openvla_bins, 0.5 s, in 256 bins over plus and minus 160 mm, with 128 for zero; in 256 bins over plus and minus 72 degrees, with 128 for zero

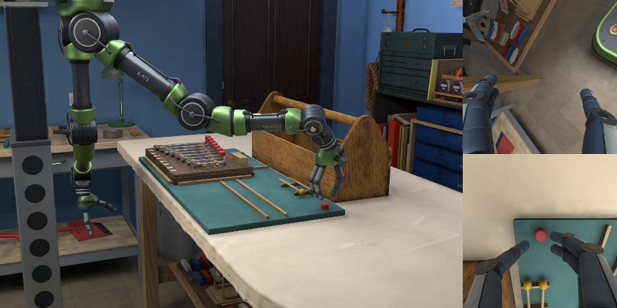R 288 118 1681, -5 98 22, -89 6 -46, 32, tips 0 -25 146, 12 24 147, -12 24 147. L -572 296 2458, 49 77 41, -52 64 -57, 126, tips 0 75 145, 12 -74 147, -12 -74 147. Base. Camera 1528, 0 -97 -23

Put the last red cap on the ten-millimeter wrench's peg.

128 138 130 128 128 128 65 128 128 128 128 128 128 128 128 128 128 128 128 128 128 128 255 128 128 128 128 128 128 128 128 128 128 128 128
